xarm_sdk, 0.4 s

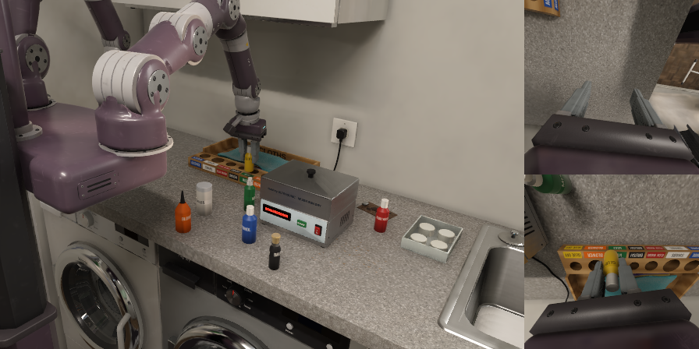R 565 -79 107, 18 4 -98, -21 98 1, 27. L 403 294 195, 0 0 -100, -100 1 0, 70. Base. Camera -423 -793 579, 76 51 -40, 57 -82 5
right.set_servo_cartesian([565.3, -78.9, 106.7, 179.7, 10.4, -167.8])
right.set_gripper_position(242)
left.set_servo_cartesian([402.8, 293.8, 194.5, 179.7, -0.1, -90.4])
left.set_gripper_position(637)
base.move(0.0, 0.0, 0.0)

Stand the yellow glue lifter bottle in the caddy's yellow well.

right.set_servo_cartesian([597.2, -125.0, 107.0, 179.8, 10.6, -173.0])
right.set_gripper_position(219)
left.set_servo_cartesian([402.6, 293.7, 194.6, 179.7, -0.1, -90.4])
base.move(0.2, -0.1, 0.0)
